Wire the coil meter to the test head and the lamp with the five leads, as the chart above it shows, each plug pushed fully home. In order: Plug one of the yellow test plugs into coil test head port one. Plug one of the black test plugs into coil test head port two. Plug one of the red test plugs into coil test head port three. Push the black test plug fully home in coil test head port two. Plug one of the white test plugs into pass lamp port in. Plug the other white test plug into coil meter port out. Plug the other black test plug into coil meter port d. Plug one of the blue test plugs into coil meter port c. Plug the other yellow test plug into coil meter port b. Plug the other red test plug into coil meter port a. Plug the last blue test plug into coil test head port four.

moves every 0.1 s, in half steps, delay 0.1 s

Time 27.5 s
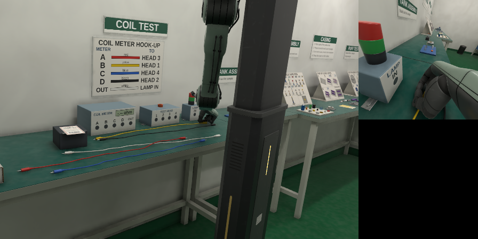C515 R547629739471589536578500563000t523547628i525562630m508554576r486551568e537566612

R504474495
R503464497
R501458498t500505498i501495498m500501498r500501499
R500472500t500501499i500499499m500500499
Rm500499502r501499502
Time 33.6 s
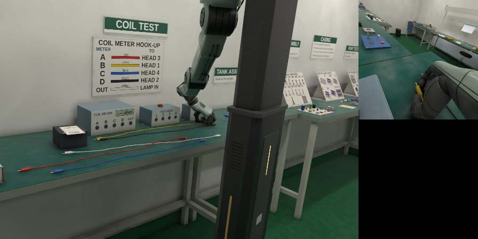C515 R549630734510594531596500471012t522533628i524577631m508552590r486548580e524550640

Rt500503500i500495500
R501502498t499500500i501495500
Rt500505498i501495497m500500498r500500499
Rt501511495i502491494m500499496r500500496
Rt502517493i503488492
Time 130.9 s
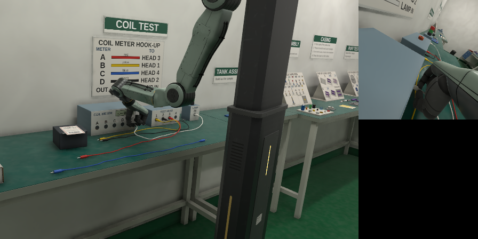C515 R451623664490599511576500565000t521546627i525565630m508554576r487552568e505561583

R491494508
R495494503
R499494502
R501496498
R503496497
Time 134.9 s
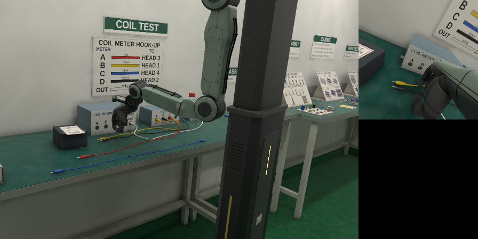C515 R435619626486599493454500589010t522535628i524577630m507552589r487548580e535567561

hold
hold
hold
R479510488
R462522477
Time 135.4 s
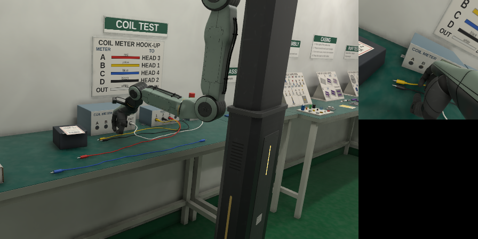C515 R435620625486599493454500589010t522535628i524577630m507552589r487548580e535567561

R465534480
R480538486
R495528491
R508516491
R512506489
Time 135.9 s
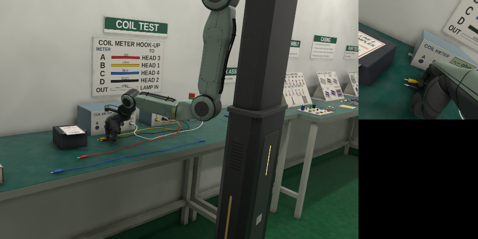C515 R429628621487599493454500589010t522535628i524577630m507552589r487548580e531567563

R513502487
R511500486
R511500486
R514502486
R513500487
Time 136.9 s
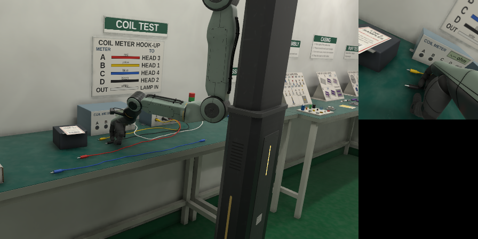C515 R435629613486599493454500589010t522535628i524577630m507552589r487548580e540567559

R507486495
R502478501499496502500
R500472510500490500500
R503476515500484500500
R506482518500480500500
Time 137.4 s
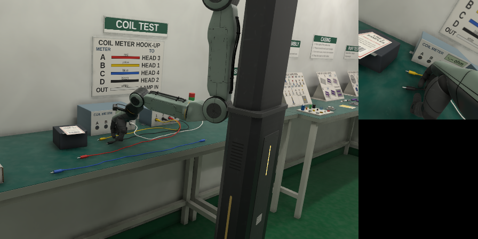C515 R437624614486599492450500586010t522535628i524577630m507552589r487548580e542567558

R508488519500478500500
R507488516500478500500
R506492512500482500500
R504494508500488500500
R501496506500494500500
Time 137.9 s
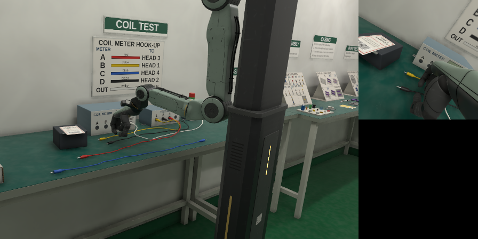C515 R439621618488599490434500576010t522535628i524577630m507552589r487548580e541567557

R500498503500498500500
hold
hold
R491504495500494500500
R482510491500486500500
R474516487500482500500
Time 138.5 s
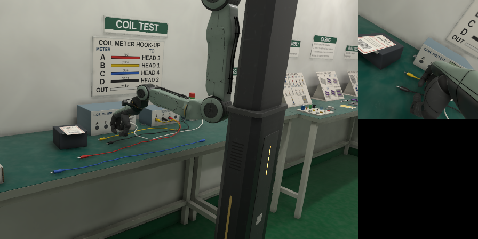C515 R438621618488599489432500573010t522535628i524577630m507552589r487548580e540567557

R473520486500480500500
R480528489500484500500
R489532494500492500500
R495526496
R498518499
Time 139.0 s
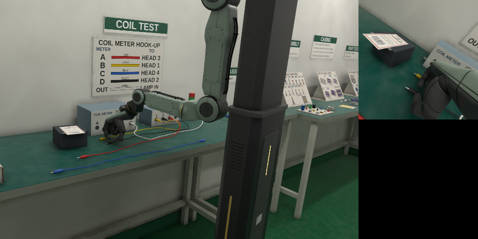C515 R432628615491599488422500562010t522535628i524577630m507552589r487548580e536567560

R500510500
hold
hold
Rt500503500i500497500
Rt500505500i500495500
hold
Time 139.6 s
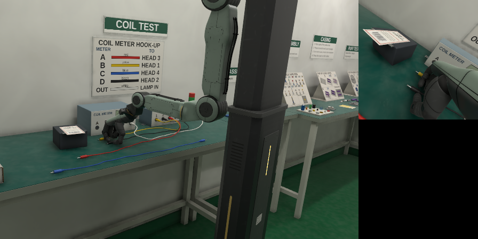C515 R432630615491599488422500562009t522536628i524576630m507552589r487548580e536567560

R500500500500498500500i501495500
Ri501495500
Rt500501500i501495500
Rt500503500i500495500
Rt500498500i500498500
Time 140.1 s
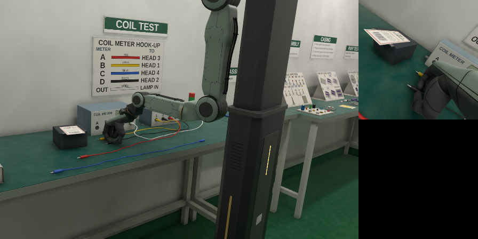C515 R432630615491599488421500562001t522540628i525569631m507552589r487548580e536567560

Rt501505497i501495497m500500499r500500498
Rt501512494i502490493m501500496r500500496
Rt502517492i503486491
Rm500500496r500500496
Rt502516493i503485492m500500496r500500497
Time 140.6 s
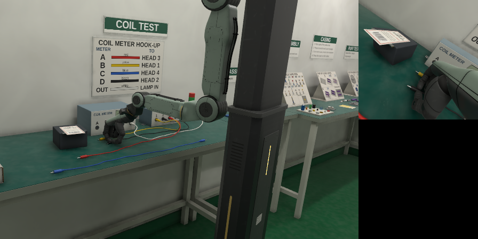C515 R432630615491599488421500562000t522543627i525566629m508552586r487548576e536567560

Rm500500496r500500497
Rm500500496r500501497
Rt502515492i503485491m500500496r500501497
hold
Rm500501497r500501497
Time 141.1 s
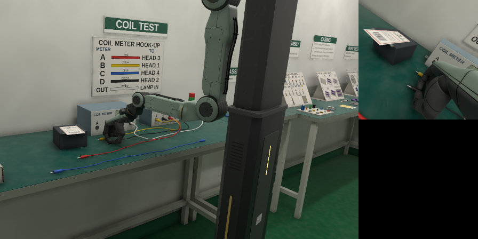C515 R432630615491599488421500562000t522543628i525566630m508552580r487549571e536567560

hold
hold
R500496500m500501499r500502499
R500492500
R500488500
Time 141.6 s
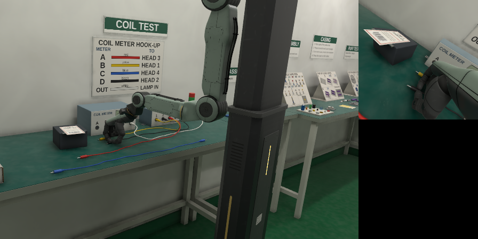C515 R432630615491599488421500562000t522543628i525566630m508554576r487551568e536567560

R500486500
R501482498
R500478500
R500474500
R500474500
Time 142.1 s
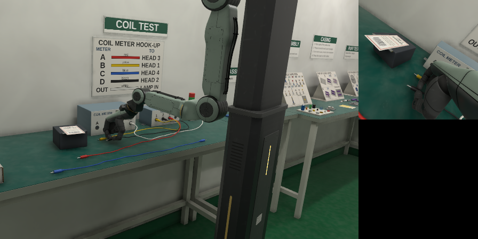C515 R432625615490599488421500562000t522543628i525566630m508554576r487552568e536567560

R500480500
hold
hold
hold
R505486504500508500500
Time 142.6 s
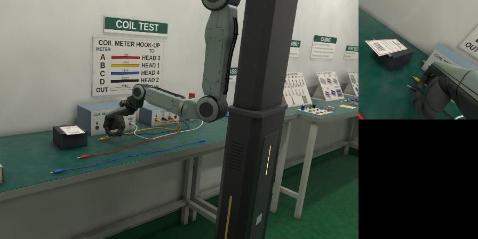C515 R432621615491599488421500562000t522543628i525566630m508554576r487552568e536567560

R507474508502516501500
R511480512502522501500
R514490514503530503500
R515494517503534503500
R516496518503536503500
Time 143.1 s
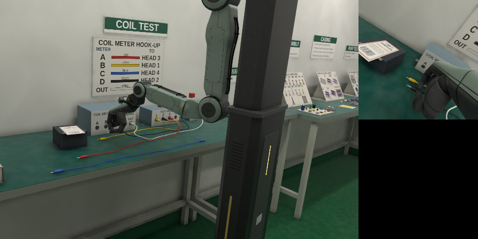C515 R435617617487599491433498574000t522543628i525566630m508554576r487552568e539567559

R516498518504536501500
R516498518504536501500
R516498518503536500500
R516498518503536500500
R516498518504536501500
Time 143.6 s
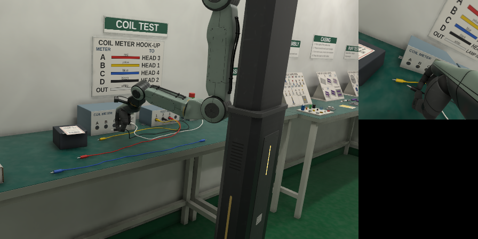C515 R439616623484599499462495593000t522543628i525566630m508554576r487552568e540567558

R517498517504536501500
R517498517504536498500
R516496518504536498500
R513496518504536498500
R513498518503536497500
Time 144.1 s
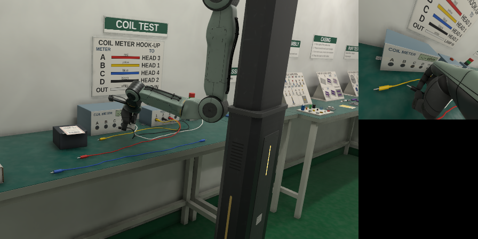C515 R444615628484598508496491600000t522543628i525566630m508554576r487552568e537567560

R515498517503536497500
R515498517504536498500
R515498517504536498500
R515498517503536497500
R515496517503536497500
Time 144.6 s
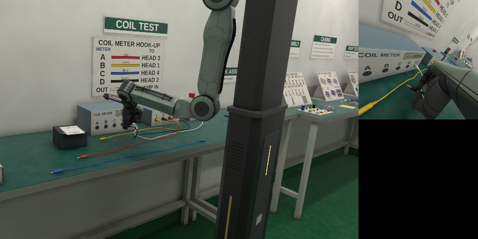C515 R448615633489598516530488594000t522543628i525566630m508554576r487552568e529567563

R515496520503536497500
R513498518503536497500
R515498517503536497500
R513498518501536496500
R511502519501534496500
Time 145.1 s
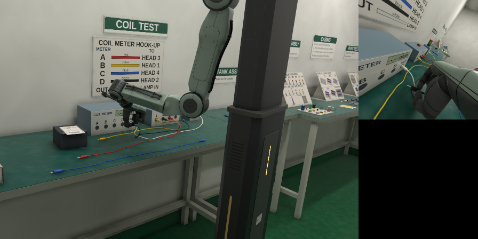C515 R452614638497598521561485578000t522543628i525566630m508554576r487552568e518566568

R504516521503526497500
R499528520501520498500
R495526516
R494522511498504499500
R495514506
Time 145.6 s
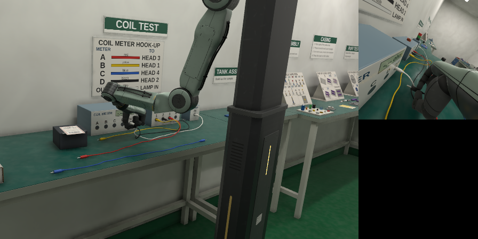C515 R454619644504598522576483563000t522543628i525566630m508554576r487552568e509563573

R497508503
hold
hold
R500500500
hold
R497500503
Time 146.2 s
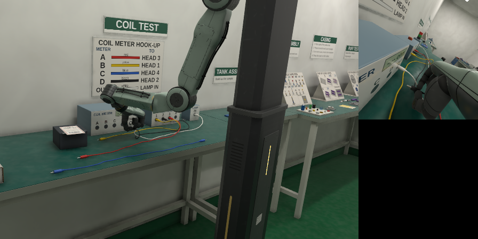C515 R453621644505598521576483562000t522543628i525566630m508554576r487552568e507563574

R483500517502500501500
R468500536502502501500
R465500541
R467500538
R477498528502500501500
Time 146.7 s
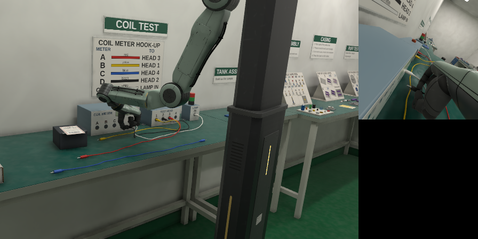C515 R446621652505598521577483561000t522543628i525566630m508554576r487552568e500560578

R486498517i503484490
R491500508
R492498507
R493500505500500500500
R492500507
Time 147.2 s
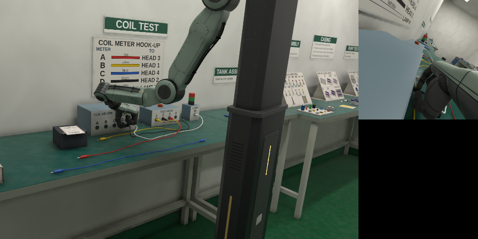C515 R443621655504597522577483561000t522543628i526566630m508554576r487552568e495557582

R491498508
R490498510
R487500510
R484500513
R484498513
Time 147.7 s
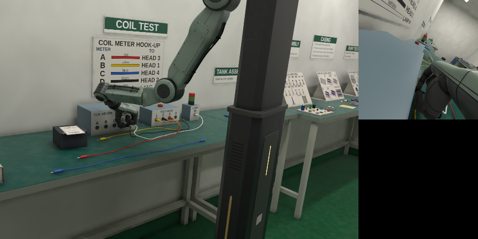C515 R443621656505597522577483561000t520544628i526566630m508554576r487552568e494557582

R482496513t506514493
R482496513t506515492
R480498515
R479498514
R479498514
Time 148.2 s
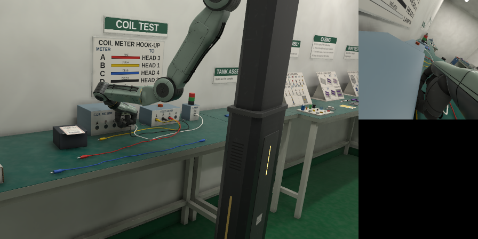C515 R442621657504597522577483561000t518544627i526566630m508554576r487552568e493556583

R482498513
R483496515
R485498516
R485500516
R483500515
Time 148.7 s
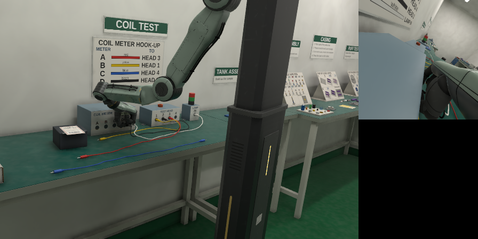C515 R441621658505597522577483561000t517544627i526566630m508554576r487552568e492555584

R483500512
R481500511
R480498509
hold
R483496512
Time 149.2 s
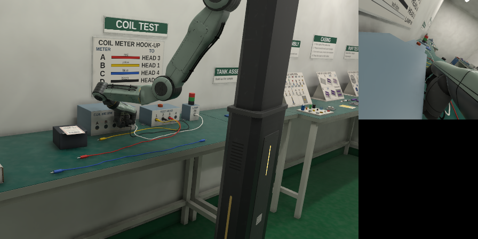C515 R441621658505597522577483561000t517545627i526566630m508554576r487552568e491555584

R488498508
R495500503
R498500499
R501500498
R501500498
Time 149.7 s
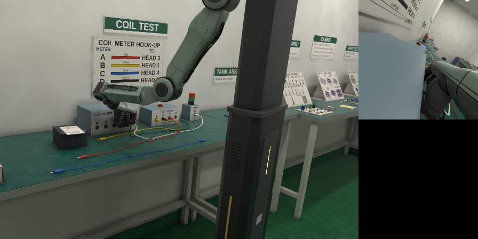C515 R441621658504597522577483561000t518544627i526566630m508554576r487552568e492556583

hold
hold
R504500495
R509500489
R517500483
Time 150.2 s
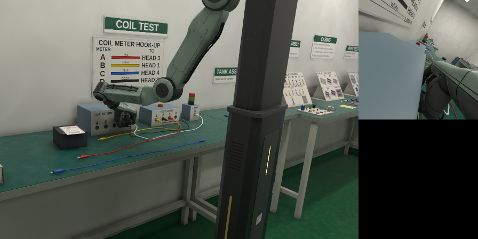C515 R442621657504597522577483561000t519544627i526566630m508554576r487552568e493556583

R519500479
R518500481t504515492
R514500483
R510500488
R506500492
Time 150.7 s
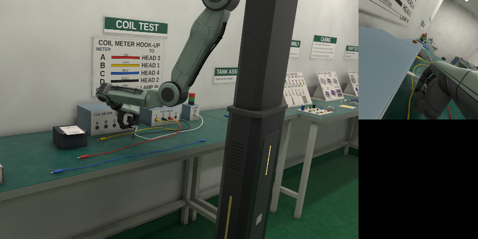C515 R446621652504597522577483561000t518544627i526566630m508554576r487552568e498559579

hold
hold
hold
hold
hold
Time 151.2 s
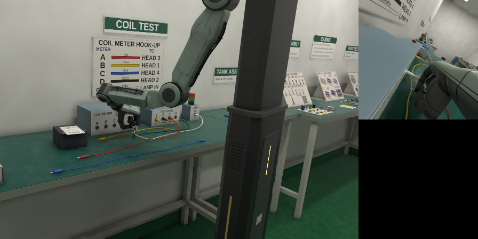C515 R447621651504597522577483561000t518544627i526566630m508554576r487552568e499560579

hold
R495500506500506503500
R491500511499512504500
R488498511499514504500
R488500511500514503500
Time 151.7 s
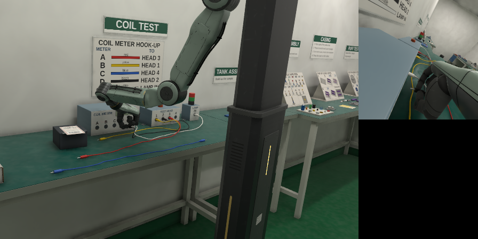C515 R445621653503598522581485556000t518544627i526566630m508554576r487552568e497559580

R487500513500512503500
R489500514500508503500
R489498514500504503500
R490498512
R492500509
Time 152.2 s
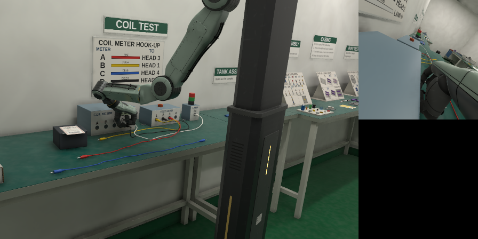C515 R442621657503598522586486550000t518544627i526566630m508554576r487552568e491555585

R495502506
R495500503
R495498503
R496498505
R495498506
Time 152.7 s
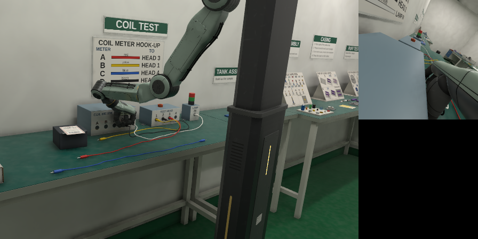C515 R441621658503598522586486550000t518544627i526566630m508554576r487552568e489553586

R493498505
R495500503
R495498503
hold
hold
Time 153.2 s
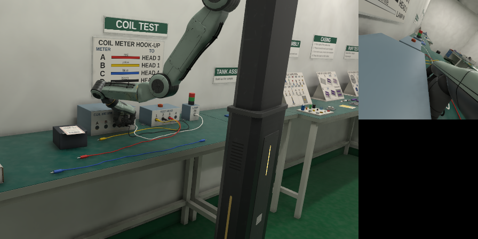C515 R440621659503598522586486550000t518544627i526566630m508554576r487552568e488553587

hold
R496498502500496500500
R496498502500490500500
R495498503500488500500t504514493
R493498502502488501500
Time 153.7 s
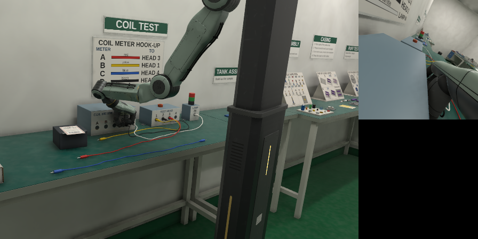C515 R440621659502598521584486553000t518544627i526566630m508554576r487552568e489554586

R492498504502488501500
R492500504500488500500
R492500504500488500500
R492498504
R492498504502494501500
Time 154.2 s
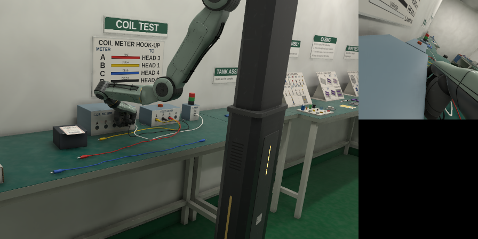C515 R440621659500598522578487561000t518544627i526566631m508554576r487552568e493556584

R491498505
R489498504500496500500
hold
hold
R492498501t502507496i500492495
